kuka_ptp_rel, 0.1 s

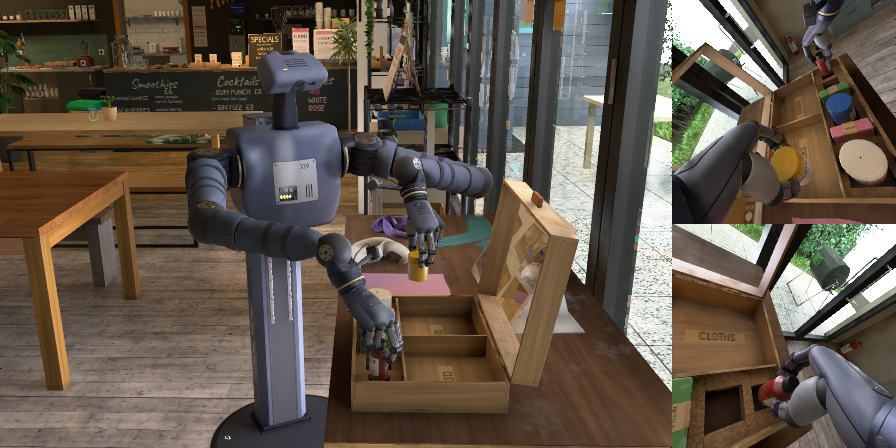R joints 82 17 -85 58 69 -52 22, 726 -59 107, 0 0 -100, 92 40 0, 31, tips 14 24 124, 23 70 125, 6 70 125, -10 43 56, -22 42 51. L joints 67 55 -61 132 53 -91 63, 470 181 183, 0 0 -100, -100 9 0, 43, tips 16 -18 124, 24 -76 125, 7 -75 125, -10 -43 56, -22 -42 51. Torso joints 683. Base. Camera 1777 -603 743, -88 38 -30, 40 92 -2

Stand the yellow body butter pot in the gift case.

R: GRIP(16.3)
L: GRIP(27.6)
